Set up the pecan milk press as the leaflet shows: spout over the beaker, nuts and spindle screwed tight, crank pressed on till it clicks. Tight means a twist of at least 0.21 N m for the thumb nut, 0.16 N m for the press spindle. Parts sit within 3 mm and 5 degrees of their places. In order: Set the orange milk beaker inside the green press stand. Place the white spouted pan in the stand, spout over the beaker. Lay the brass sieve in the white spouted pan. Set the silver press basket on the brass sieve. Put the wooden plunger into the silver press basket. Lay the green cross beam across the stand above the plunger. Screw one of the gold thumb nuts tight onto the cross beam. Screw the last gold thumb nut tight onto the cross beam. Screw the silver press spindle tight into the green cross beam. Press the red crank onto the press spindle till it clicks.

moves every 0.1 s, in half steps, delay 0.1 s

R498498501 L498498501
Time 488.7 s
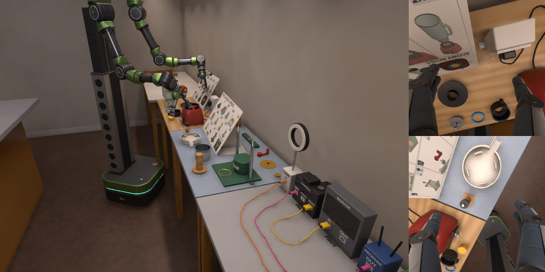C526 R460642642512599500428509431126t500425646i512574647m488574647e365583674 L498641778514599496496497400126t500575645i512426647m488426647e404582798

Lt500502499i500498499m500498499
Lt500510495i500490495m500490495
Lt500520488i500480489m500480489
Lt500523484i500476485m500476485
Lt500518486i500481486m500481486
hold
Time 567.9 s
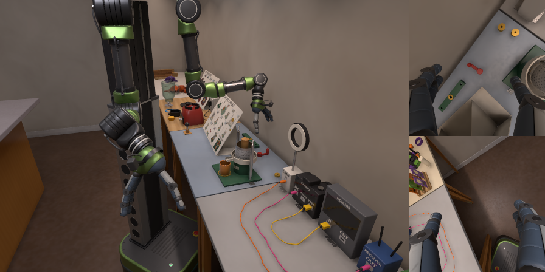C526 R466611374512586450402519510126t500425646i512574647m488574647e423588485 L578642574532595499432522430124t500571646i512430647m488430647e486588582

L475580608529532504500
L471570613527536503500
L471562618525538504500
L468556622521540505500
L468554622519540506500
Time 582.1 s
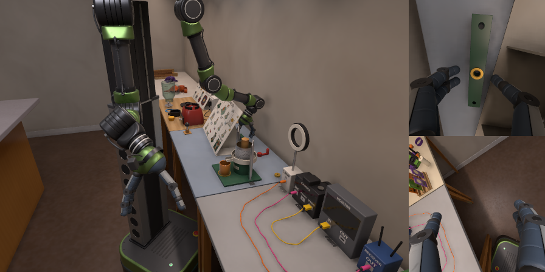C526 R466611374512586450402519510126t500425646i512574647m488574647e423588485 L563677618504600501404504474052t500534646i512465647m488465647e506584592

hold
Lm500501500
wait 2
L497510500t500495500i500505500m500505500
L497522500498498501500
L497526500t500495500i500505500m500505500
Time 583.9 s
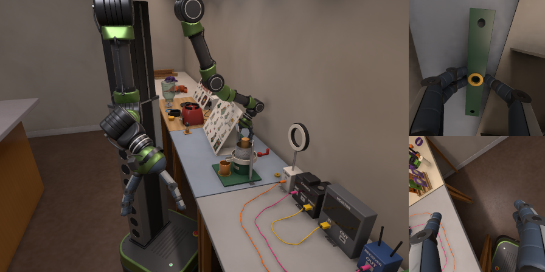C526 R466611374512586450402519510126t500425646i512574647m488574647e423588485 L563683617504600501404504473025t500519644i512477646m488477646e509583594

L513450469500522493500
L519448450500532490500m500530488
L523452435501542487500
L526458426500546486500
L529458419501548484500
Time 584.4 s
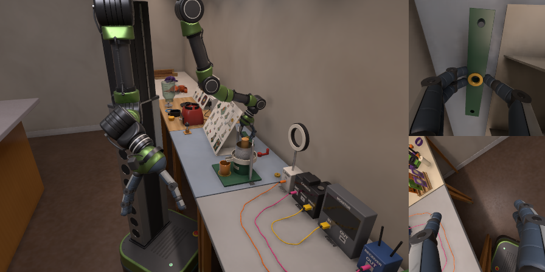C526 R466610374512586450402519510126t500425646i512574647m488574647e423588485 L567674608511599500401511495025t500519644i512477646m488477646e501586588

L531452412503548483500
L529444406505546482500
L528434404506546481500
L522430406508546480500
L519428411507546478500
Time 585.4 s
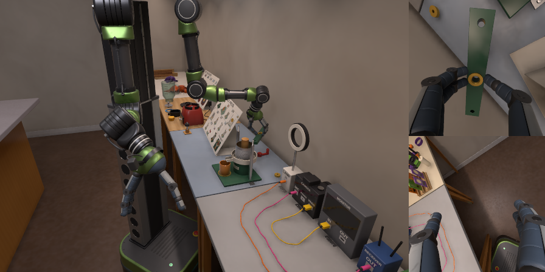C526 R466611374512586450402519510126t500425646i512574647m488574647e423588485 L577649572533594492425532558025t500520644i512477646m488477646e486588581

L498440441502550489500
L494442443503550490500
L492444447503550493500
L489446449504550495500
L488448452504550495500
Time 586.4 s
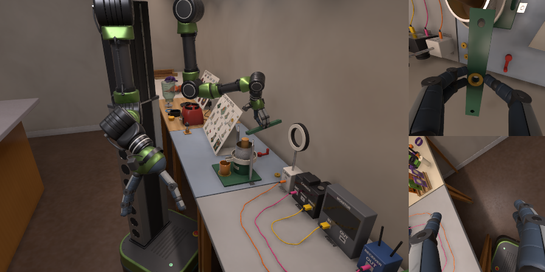C526 R466611374512586450402519510126t500425646i512574647m488574647e423588485 L573628551530592474480532593025t500520644i512477646m488477646e481588581

L443452440508550494500t500469483i500530487
L437458444508550497500
L440466456510548500500
L449474470510548503500
L458482478511548505500
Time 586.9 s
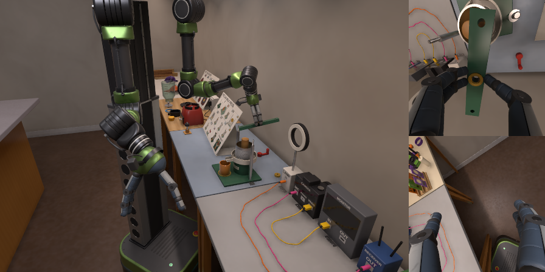C526 R466611374512586450402519510126t500425646i512574647m488574647e423588485 L562620539522593471514526595025t500520644i512477646m488477646e477588583

L463484482509550506500
L466486487510550508500
L468488489512548506500
L469488490513548505500
L471490491513548505500
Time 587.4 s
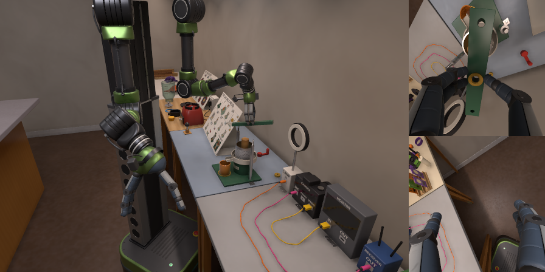C526 R466611374512586450402519510126t500425646i512574647m488574647e423588485 L555617536508596473545520587025t500520644i512477646m488477646e476588584

L473490492512548504500
L473490492514548502500
L473490492513548501500
L471492493514548500500
L471492493514548500500
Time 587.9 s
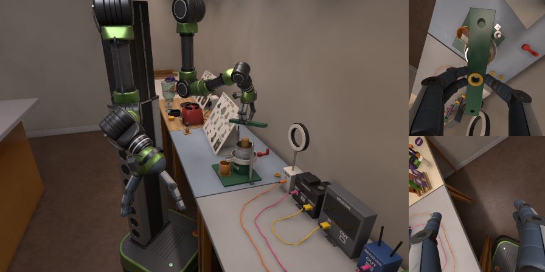C526 R466611374512586450402519510126t500425646i512574647m488574647e423588485 L549616534498598482572514568025t500520644i512477646m488477646e476588585

L471496493514548500500
L474500494513548498500
L474508494513548498500
L474520494514548495500
L477526494510538498500t500470484m500529487
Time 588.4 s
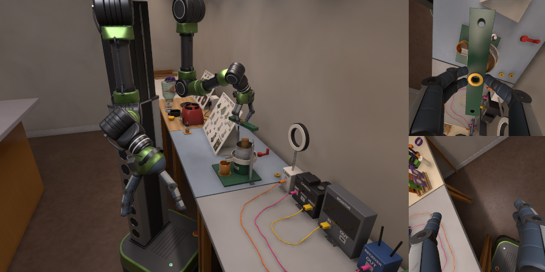C526 R466611374512586450402519510126t500425646i512574647m488574647e423588485 L543616532495600494591507541025t500520644i512477646m488477646e474588588

L483526497506524498500
L493518500
L497510502
hold
hold
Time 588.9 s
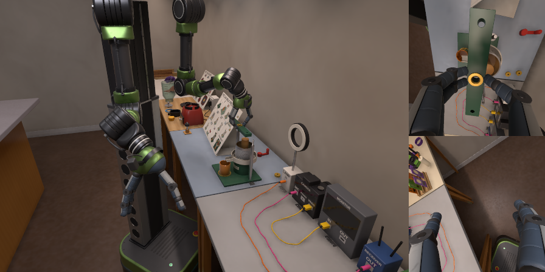C526 R466611374512586450402519510126t500425646i512574647m488574647e423588485 L541621532495600498596505528025t500520644i512477646m488477646e472587590

L498498501
hold
L501498502
L513498501
L528500498
L539500497498500501500
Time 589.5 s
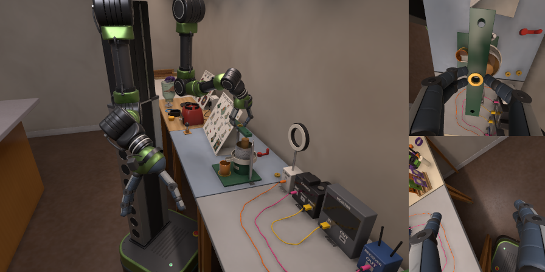C526 R466611374512586450402519510126t500425646i512574647m488574647e423588485 L543621531495600498596505528025t500520644i512477646m488477646e473588589

L541502496
L530502498
L516506499
L506508501500500500500
L500510503
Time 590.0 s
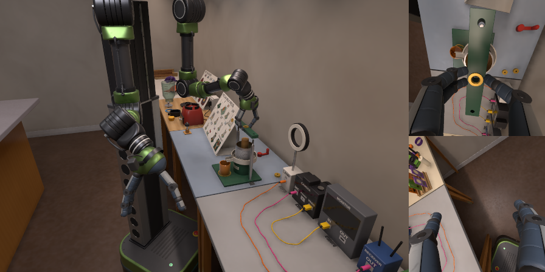C526 R466611374512586450402519510126t500425646i512574647m488574647e423588485 L549623531494600498596506528025t500520644i512477646m488477646e476588586

L497510502
L497512502
L498514501
L500516503
hold
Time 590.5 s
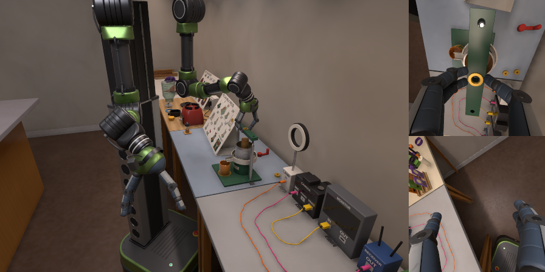C526 R466611374512586450402519510126t500425646i512574647m488574647e423588485 L549626531494600498596506528025t500520644i512477646m488477646e475588586

hold
L498500501
hold
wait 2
L500512503
L500528503
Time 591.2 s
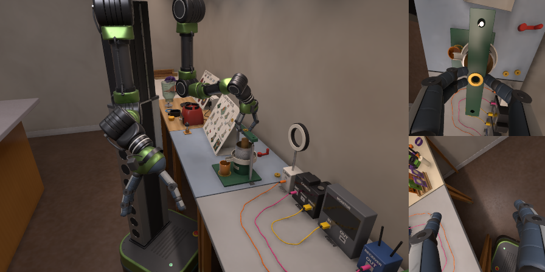C526 R466611374512586450402519510126t500425646i512574647m488574647e423588485 L549627531494600498596506528025t500520644i512477646m488477646e475588586

L500536503
L498532501
L497520502
L497510502
hold
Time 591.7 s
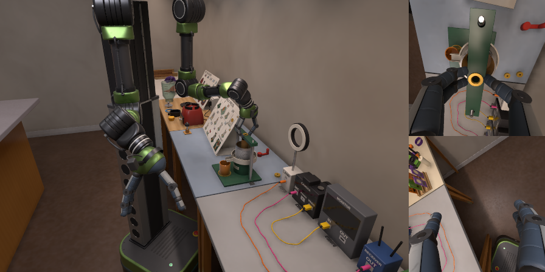C526 R466611374512586450402519510126t500425646i512574647m488574647e423588485 L549633531494600498596506528025t500520644i512477646m488477646e474588587

hold
Lt500477490i500523491m500523491
L500494503t500492497i500508498m500508498
L504470502t500501500i500499500m500499500
L514448502t500501500i500498500m500498500
L547444501t500502500i500497500m500497500
L583462500497500500500t500507500i500495500m500495500
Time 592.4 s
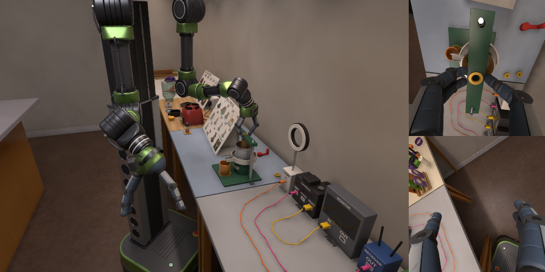C526 R466611374512586450402519510126t500425646i512574647m488574647e423588485 L550628531495600498596506528029t500522644i512476646m488476646e476588585

L612492500496506498500t500510501i500492500m500493500
L625518500496512498500m500494500
L624542499498522494500t500505501
L618560498500530493500t500503500
L610576496503538490500t500502500
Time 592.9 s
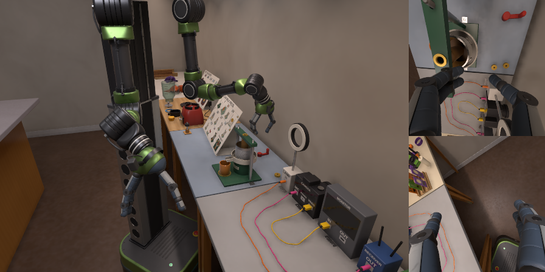C526 R466611374512586450402519510126t500425646i512574647m488574647e423588485 L575631530495600497598505518047t500532645i512468647m488468646e489588576

L603588494505542489500
L596596491505544489500
L592600492506544488500
L585602492506540488500
L575600492505536489500
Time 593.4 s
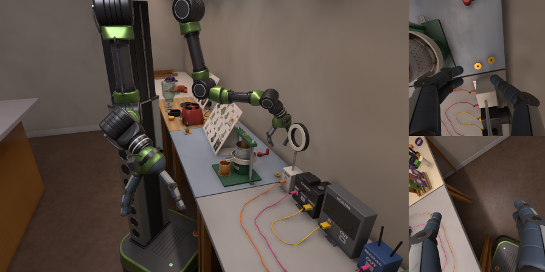C526 R466611374512586450402519510126t500425646i512574647m488574647e423588485 L594648528500600501600500492048t500533645i512468647m488468646e501585570

L557592494503528490500
L539582497501520494500
L519568499499512496500
L507550500
L500534500
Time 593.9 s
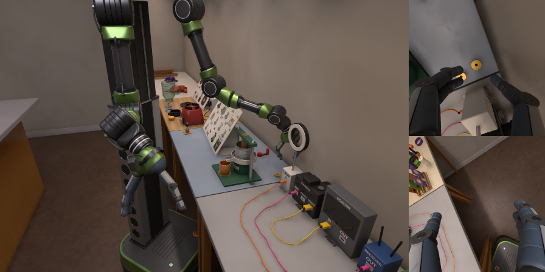C526 R466611374512586450402519510126t500425646i512574647m488574647e423588485 L604666527505600503597496475048t500533645i512468647m488468646e511581566

L498520501
L498512501
hold
hold
hold
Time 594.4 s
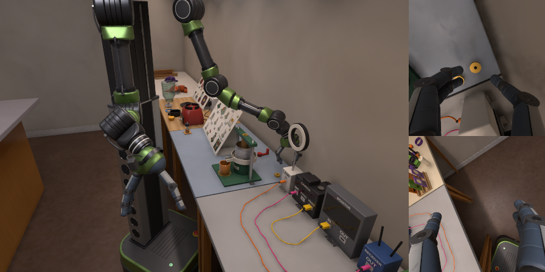C526 R466611374512586450402519510126t500425646i512574647m488574647e423588485 L604669527505600502597495475048t500533645i512468647m488468646e512581566

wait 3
L498498504
hold
hold
L498498501
hold
hold
R498502501 L498502501
R498514501e502514499 L498512501e503514498
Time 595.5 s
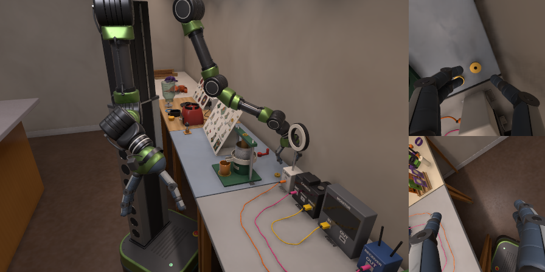C526 R466611374512586450402519510126t500425646i512574647m488574647e423588485 L604669527505600502597495475048t500533645i512468647m488468646e512581566

R498524501e502526499 L500524503e502526499
R500528503e500532497 L500528503e502532499
R498518501 Le502522499
L498508501
hold
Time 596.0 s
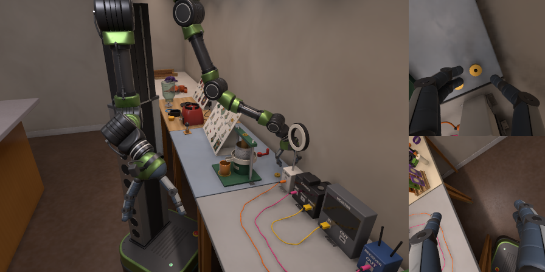C526 R466615374512586450402519510126t500425646i512574647m488574647e423593485 L604673527505600502597495475048t500533645i512468647m488468646e512585566

hold
L497520500t500496500i500504500m500504500
L497538500t500495500i500505500m500505500
L499548498i500505500
R500498503 L500546500t500495500i500505500m500505500
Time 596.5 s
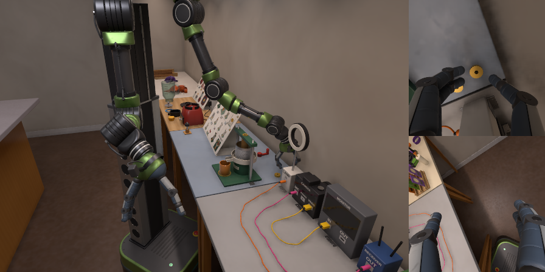C526 R465615374512586450402519510126t500425646i512574647m488574647e423593485 L604678527505600502597495475040t500529645i512472647m488472646e515584564

L498534501t500495500i500505500m500505500
L498520501t500495500i500505500
L497510502t500495500i500505500m500505500
Lt500495500i500505500m500504500
Lt500495500i500505500m500504500
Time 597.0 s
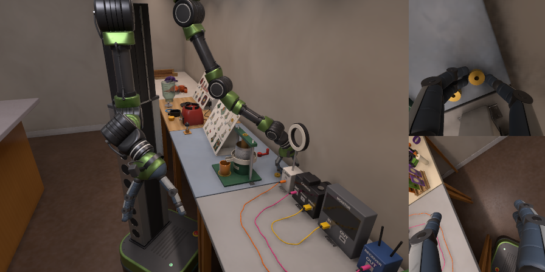C526 R466615374512586450402519510126t500425646i512574647m488574647e423593485 L604683527505600502597495475026t500522645i512479647m488479646e518582563

Lt500495500i500505500m500504500
Lt500499500i500501500m500501500
Lt500494498i500504499m500504499
L497486502500498500500t500488495i500509497m500509497
L493460505500494500500t500484493i500512495m500512495
L483432507500488500500i500512495
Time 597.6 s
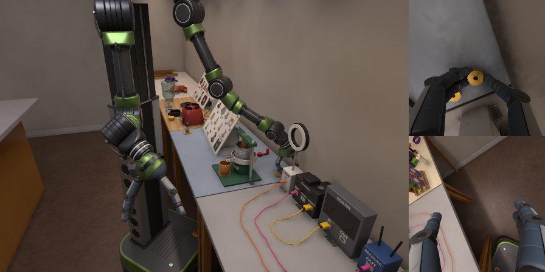C526 R466615374512586450402519510126t500425646i512574647m488574647e423593485 L604682527505600502597495476021t500519645i512481647m488480647e516583564

L465410512503482500500i500513496m500513496
L447398518503474500500t500486495i500513496
L430392522504466499500
L422392525504460499500
L419394527506456501500
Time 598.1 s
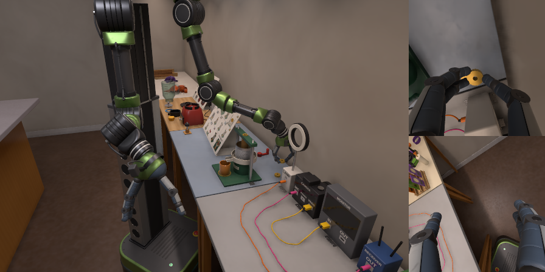C526 R465615374512586450402519510126t500425646i512574647m488574647e423593485 L595664530505600505600495491020t500518644i512481647m488480646e499590570

L417398529506454501500
L417402529506454501500
L417404531503452500500
L416406530501452502500
L413406532498452501500
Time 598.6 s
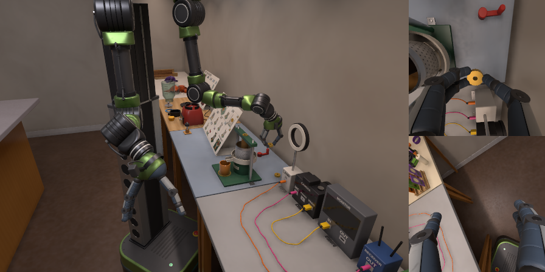C526 R466615374512586450402519510126t500425646i512574647m488574647e423593485 L577642536503600509596495526020t500518644i512481647m488480646e487592576

L411408533498452501500
L409410534497454500500
L406412537497456500500
L403418539496460498500
L403426539497462500500
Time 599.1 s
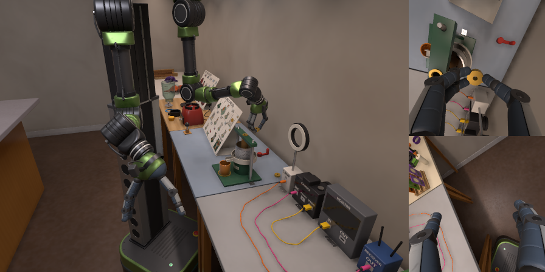C526 R466615374512586450402519510126t500425646i512574647m488574647e423593485 L560625542502600507585495553020t500518644i512481647m488480646e479593582

L410444536497470500500
L426464530500476500500
L447490522
L470512513501492502500
L487522506
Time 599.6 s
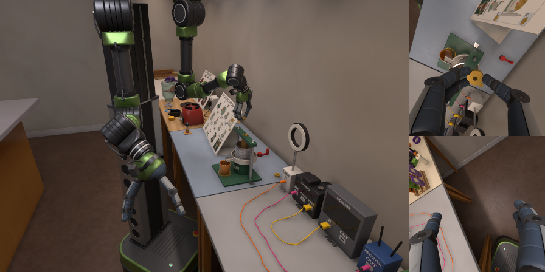C526 R465615374512586450402519510126t500425646i512574647m488574647e423593485 L545616548501600506574495567020t500518644i512481647m488480646e472592589

L495522503
L498514501
hold
hold
Lt500487496i500514495m500514495
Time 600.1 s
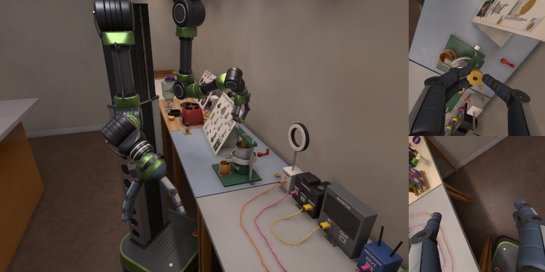C526 R466615374512586450402519510126t500425646i512574647m488574647e423593485 L544620548501600506573495568020t500518644i512481647m488480646e471592590

hold
L500500503
L498502504
L492508513
L488514521497500500500
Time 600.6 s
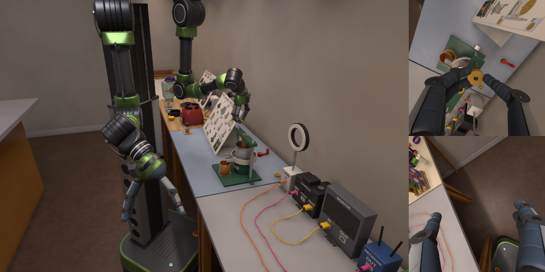C526 R466615374512586450402519510126t500425646i512574647m488574647e423593485 L544620548501600506573495568020t500519645i512482646m488481646e471592590

L489520520
L493522515
L496522508500500500500
L500520503
L498518501
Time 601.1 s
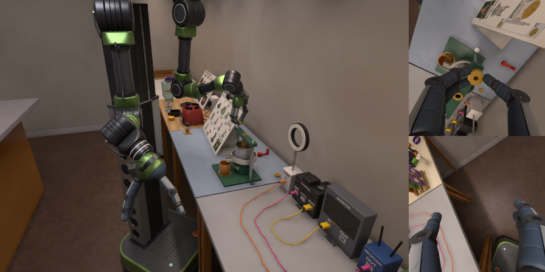C526 R466615374512586450402519510126t500425646i512574647m488574647e423593485 L543625551501600505573496568020t500519645i512482646m488481646e468591593

L498516501
L496516501
L496514501500502500500
L496510501500516500500
L498504501500530500500
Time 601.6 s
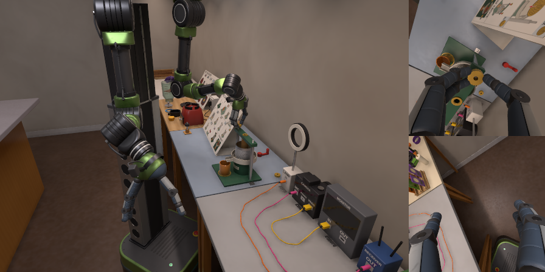C526 R466615374512586450402519510126t500425646i512574647m488574647e423593485 L542628551501600505575496566020t500519645i512483646m488482646e467591594

L498500501499542498500
L497500502499546498500t500485494i500511496m500511496
L497500502499548498500
L497500502500548500500
L498500501500548500500
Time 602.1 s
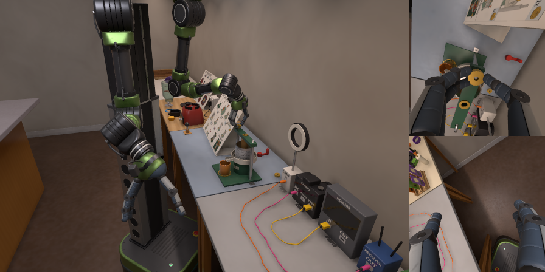C526 R466615374512586450402519510126t500425646i512574647m488574647e423593485 L542628551503600505590496543020t500519645i512483646m488482646e462589598

L497500502500548500500
L497500502499548498500
L497500502499548498500
L497500502499550498500
L497500502500550500500
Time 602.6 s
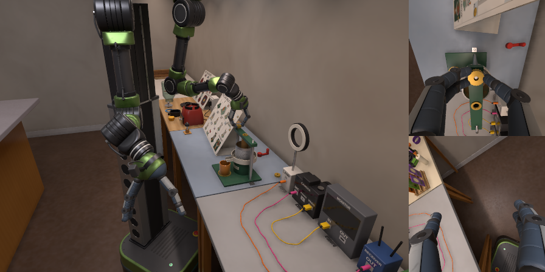C526 R466615374512586450402519510126t500425646i512574647m488574647e423593485 L542628551504600504599496511020t500520645i512483646m488482646e456588601

L497500502500548500500
L497500502500546500500
L497500502499534498500
hold
hold
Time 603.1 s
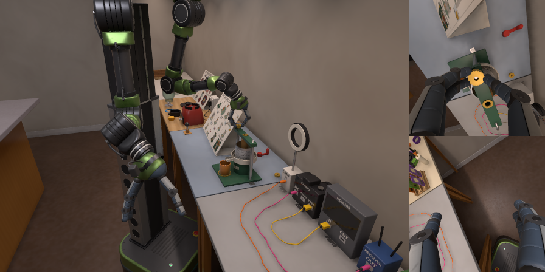C526 R466615374512586450402519510126t500425646i512574647m488574647e423593485 L542628551505600502598495481020t500520645i512483646m488482646e451586601

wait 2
Lt500488496i500508497m500508497
Lt500496499i500503499m500503499
Lt500501500i500499500m500499500
Lt500502500i500498500m500498500
Lt500503500i500497500m500497500
Lt500503500i500496500m500496500
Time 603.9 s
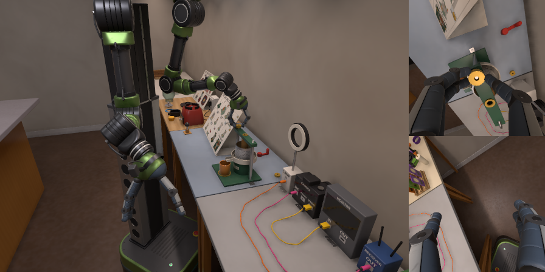C526 R466615374512586450402519510126t500425646i512574647m488574647e423593485 L542628551506600502598495479026t500523646i512481646m488480646e451586601

Lt500506499i500492500m500493500
Lt500505500
hold
hold
hold
L500498503497500507500m500499501
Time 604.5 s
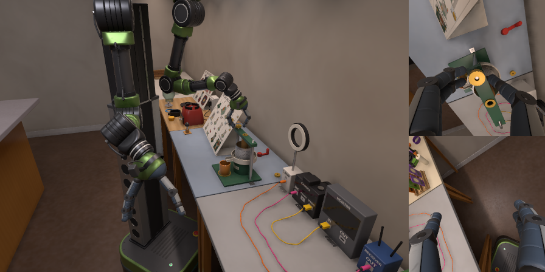C526 R466615374512586450402519510126t500425646i512574647m488574647e423593485 L542628551505600502598495479039t500529645i512473646m488473646e451586601

L500494503495492511500
L500494503495456511500
L498496501496416508500
L500498500498382504500
L501498502500374500500
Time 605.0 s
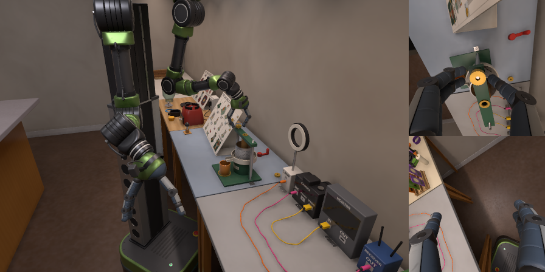C526 R466615374512586450402519510126t500425646i512574647m488574647e423593485 L542628551499600499597501524039t500529645i512473646m488472647e457588598

L503498500500404497500
hold
hold
hold
hold
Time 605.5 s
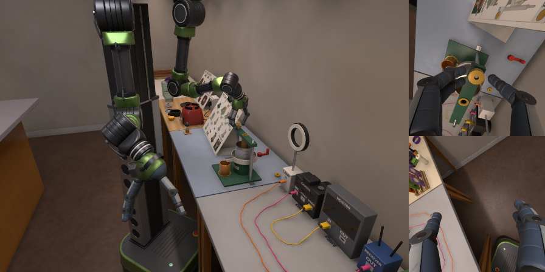C526 R466615374512586450402519510126t500425646i512574647m488574647e423593485 L542628551500600499584500554039t500529645i512473646m488472647e463590596

hold
L497500500t500509500i500491501m500492500
L494500499t500513500i500487501m500488500
L487500495498500504500i500489500
L481498491496500505500
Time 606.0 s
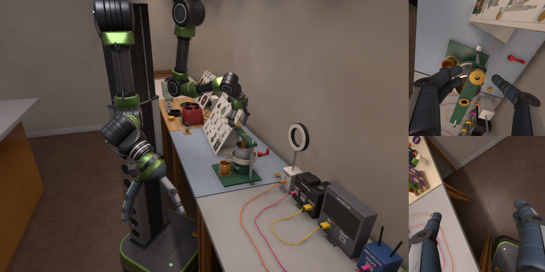C526 R466615374512586450402519510126t500425646i512574647m488574647e423593485 L542628550500600499584501554060t500539646i512462647m488463647e463590596

L476498487496500508500
L475498486
L484498477498500504500i500499500m500499500
L493498469
L491500462
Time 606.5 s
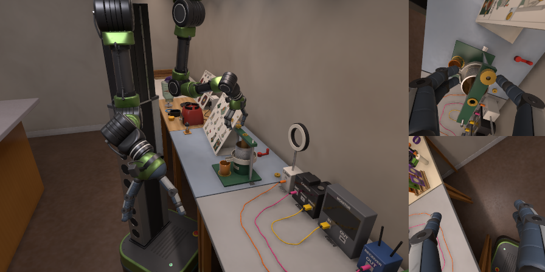C526 R466615374512586450402519510126t500425646i512574647m488574647e423593485 L538627546496600498584504554068t500545646i512460647m488460647e464590596

L481500459t500496500
L468500469t500494500
L456500482t500492500
L450500501t500491500
L449500518t500490500
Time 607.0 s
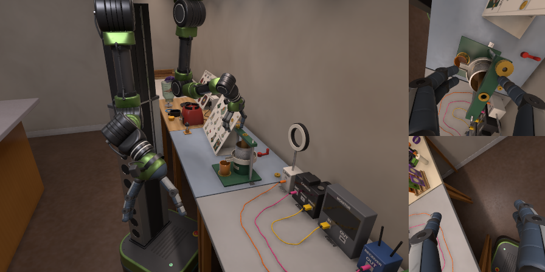C526 R466615374512586450402519510126t500425646i512574647m488574647e423593485 L534627539497600497585504553067t500544646i512460647m488460647e467590598

L460500538
L477500548
L499500547t500502500
L516502540t500504500
L529502528t500504500
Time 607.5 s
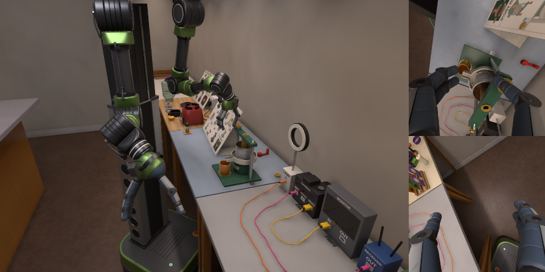C526 R465615375512586450402519510126t500425646i512574647m488574647e423593485 L530628548496600497584505554059t500536645i512460647m488460647e461588603

L540500519t500506500
L546500502t500508500
L547500487t500508500
L539498468t500506500
L522500458
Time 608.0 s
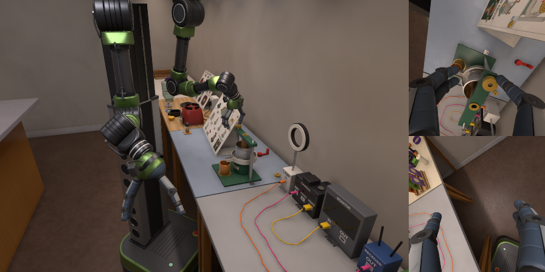C526 R465615375512586450402519510126t500425646i512574647m488574647e423593485 L537628549496600497584505554068t500545645i512460647m488460647e463590597

L501500456t500499500
L483498458t500498500
L468498471t500496500
L457498484t500495500
L452500502t500492500
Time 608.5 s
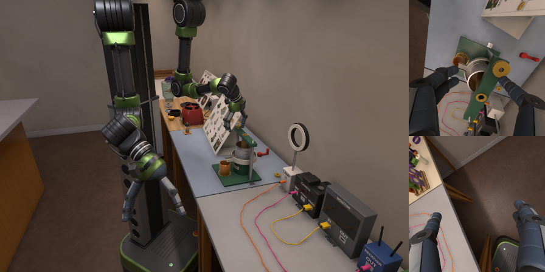C526 R466615374512586450402519510126t500425646i512574647m488574647e423593485 L535628540497600497585504553071t500548645i512460647m488460647e467591596

L452500519t500491500
L460500538t500493500
L474500550t500497501
L496500549t500500501
L515502543
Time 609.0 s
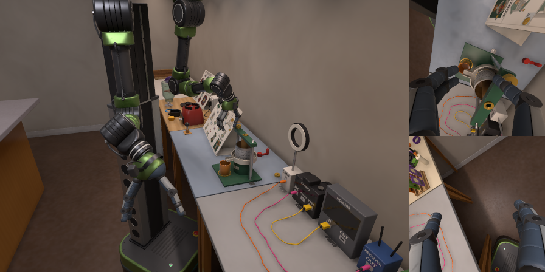C526 R465615374512586450402519510126t500425646i512574647m488574647e423593485 L528627546496600497584505553061t500538646i512460647m488460647e462588603

L532502531t500503500
L540500519t500505500
L546500502t500508500
L544500489t500508500
L536498482t500506500
